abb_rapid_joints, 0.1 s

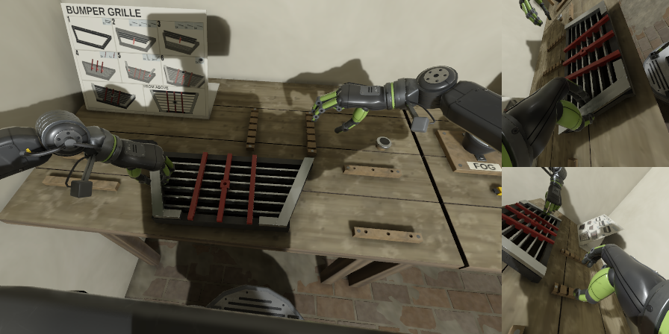R joints 75 47 -84 75 141 -53 -77, 552 -143 113, 8 41 -91, 17 89 42, 56, tips 15 11 124, 23 82 125, 6 82 125, -10 40 66, -22 39 60. L joints 52 80 -68 121 -92 49 146, 377 278 45, 7 12 -99, -39 92 8, 19, tips 15 -29 124, 23 -63 126, 6 -63 125, -10 -42 56, -22 -42 51. Torso joints 445. Base. Head 6 55. Camera 95 8 543, 57 6 -82, 11 -99 0
T_ROB_R: MoveAbsJ [75.3,46.8,-83.7,74.5,141.2,-52.8,-77.0], vmax, fine, tool0;
T_ROB_R: g_MoveTo 56.0;
T_ROB_R: Set_thumb [14.8,11.3,124.2];
T_ROB_R: Set_index [23.5,82.2,125.1];
T_ROB_R: Set_middle [6.2,82.3,125.2];
T_ROB_R: Set_ring [-10.3,40.1,65.7];
T_ROB_R: Set_little [-21.6,38.8,59.9];
T_ROB_L: MoveAbsJ [52.1,80.0,-68.0,120.7,-91.5,48.8,146.1], vmax, fine, tool0;
T_ROB_L: g_MoveTo 19.0;
T_ROB_L: Set_thumb [15.3,-29.0,124.2];
T_ROB_L: Set_index [23.4,-63.0,125.9];
T_ROB_L: Set_middle [6.1,-63.1,124.8];
T_ROB_L: Set_ring [-9.8,-42.1,56.2];
T_ROB_L: Set_little [-21.9,-41.6,50.9];
Set_torso [445.3];
Set_base [0.0,0.0,0.0];
Set_head [6.1,55.1];

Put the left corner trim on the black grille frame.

T_ROB_R: Set_thumb [14.9,11.3,124.2];
T_ROB_R: Set_index [23.5,82.4,125.1];
T_ROB_R: Set_middle [6.2,82.4,125.1];
T_ROB_R: Set_ring [-10.3,40.0,65.6];
T_ROB_R: Set_little [-21.1,39.2,59.6];
T_ROB_L: MoveAbsJ [52.0,80.0,-68.0,120.3,-90.3,48.8,145.3], vmax, fine, tool0;
T_ROB_L: g_MoveTo 5.6;
T_ROB_L: Set_thumb [15.8,-31.0,123.7];
T_ROB_L: Set_index [23.4,-62.0,125.4];
T_ROB_L: Set_middle [6.1,-62.1,124.3];
T_ROB_L: Set_ring [-9.8,-42.2,56.2];
T_ROB_L: Set_little [-21.5,-41.6,50.9];
Set_base [0.0,-0.1,0.0];
